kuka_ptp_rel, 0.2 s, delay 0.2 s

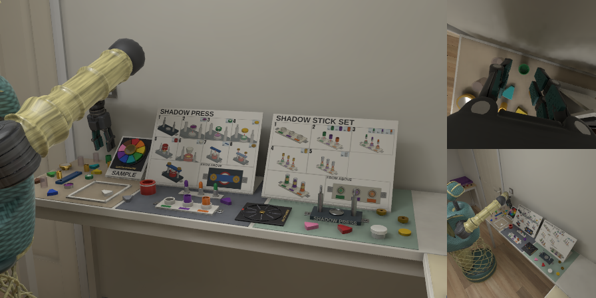R joints 114 -16 63 76 -68 -58 59, 684 417 83, 20 12 -97, 44 -90 -2, 47. Torso joints 574. Base. Camera -273 -1293 584, 67 69 -27, 71 -70 -1

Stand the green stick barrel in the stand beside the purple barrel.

; hold
